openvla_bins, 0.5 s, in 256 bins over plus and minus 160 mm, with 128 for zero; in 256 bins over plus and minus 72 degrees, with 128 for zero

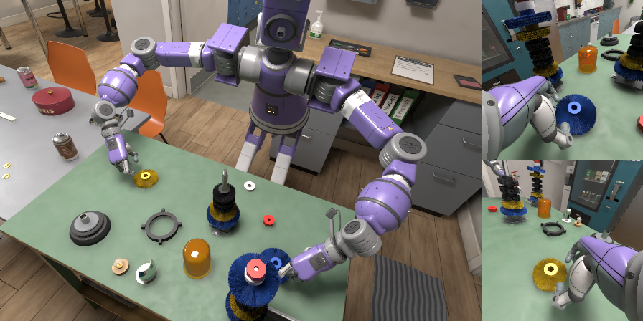R -385 28 965, 31 64 70, 13 70 -70, 30, tips 16 16 107, 16 78 107, 6 44 74, -10 40 66. L 137 296 750, -31 43 85, 79 -38 48, 30, tips 15 -16 107, 16 -78 107, 6 -43 74, -10 -40 66. Base. Camera 776, 8 -71 -70

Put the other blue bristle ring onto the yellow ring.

151 153 139 128 129 128 77 129 129 128 128 127 128 128 128 128 128 128 128 128 128 128 128 128 128 80 128 128 128 128 128 128 128 128 128 128 128 128 128 128 128
